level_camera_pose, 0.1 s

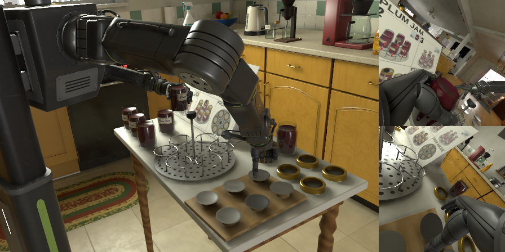R 168 478 808, 0 100 0, 45 0 89, 76, tips 13 -5 105, 18 84 105, 3 84 106, -10 84 102, -23 81 89. L -59 356 1128, 15 16 -97, -99 0 -15, 58, tips 12 0 105, 16 -69 105, 3 -70 105, -12 -72 102, -24 -73 91. Base. Camera 532, -3 39 92, 100 7 0
R542619452500600500545500589076t500500500i500500500m500500500r500500500l500500500 L485589532515516403401500485058t500500500i500500500m500500500r500500500l500500500 B500500500

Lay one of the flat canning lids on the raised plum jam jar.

R542626452500600500545500589077l499503498 L485589532515517403401500485043t499462497i500527494m501515496r501508500l502507501
